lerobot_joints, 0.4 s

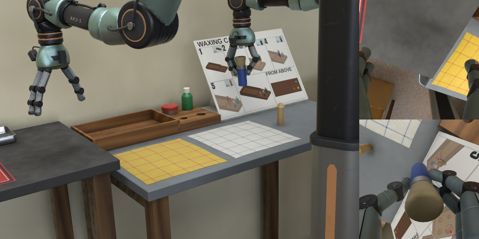R joints -3 37 93 37 -89 -7, 405 -439 169, 0 1 -100, 99 14 0, 20, tips 0 -19 145, 12 20 146, -12 17 145. L joints 24 0 77 0 -101 90, 545 237 206, 0 0 -100, 0 -100 0, 126, tips 0 75 145, 12 -74 147, -12 -74 147. Torso joints 941. Base. Camera -446 1022 510, 59 -76 -29, -80 -60 -5
{"right_j1.pos": -2.8, "right_j2.pos": 36.8, "right_j3.pos": 92.6, "right_j4.pos": 37.0, "right_j5.pos": -89.4, "right_j6.pos": -6.6, "right_grip.pos": 16, "right_thumb_x.pos": 0.0, "right_thumb_y.pos": -18.7, "right_thumb_z.pos": 144.7, "right_index_x.pos": 11.5, "right_index_y.pos": 20.2, "right_index_z.pos": 146.3, "right_middle_x.pos": -11.5, "right_middle_y.pos": 17.1, "right_middle_z.pos": 145.4, "left_j1.pos": 23.9, "left_j2.pos": -0.1, "left_j3.pos": 77.3, "left_j4.pos": -0.2, "left_j5.pos": -101.1, "left_j6.pos": 90.0, "left_grip.pos": 100, "left_thumb_x.pos": 0.0, "left_thumb_y.pos": 75.1, "left_thumb_z.pos": 145.4, "left_index_x.pos": 11.5, "left_index_y.pos": -74.1, "left_index_z.pos": 146.5, "left_middle_x.pos": -11.5, "left_middle_y.pos": -74.1, "left_middle_z.pos": 146.5, "t1.pos": 941.0, "forward.pos": 0.0, "left.pos": 0.0, "turn_left.pos": 0.0}

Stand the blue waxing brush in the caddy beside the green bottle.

{"right_j1.pos": 10.3, "right_j2.pos": 19.8, "right_j3.pos": 84.0, "right_j4.pos": 19.8, "right_j5.pos": -94.5, "right_j6.pos": -13.7, "right_grip.pos": 4, "right_thumb_x.pos": 0.0, "right_thumb_y.pos": -1.7, "right_thumb_z.pos": 137.7, "right_index_x.pos": 11.5, "right_index_y.pos": 4.3, "right_index_z.pos": 140.4, "right_middle_x.pos": -11.5, "right_middle_y.pos": 5.4, "right_middle_z.pos": 141.4, "left_j1.pos": 23.9, "left_j2.pos": -0.1, "left_j3.pos": 77.3, "left_j4.pos": -0.1, "left_j5.pos": -101.2, "left_j6.pos": 90.0, "left_grip.pos": 100, "left_thumb_x.pos": 0.0, "left_thumb_y.pos": 75.2, "left_thumb_z.pos": 145.4, "left_index_x.pos": 11.5, "left_index_y.pos": -74.1, "left_index_z.pos": 146.5, "left_middle_x.pos": -11.5, "left_middle_y.pos": -74.1, "left_middle_z.pos": 146.5, "t1.pos": 941.0, "forward.pos": -0.1, "left.pos": 0.1, "turn_left.pos": 0.0}
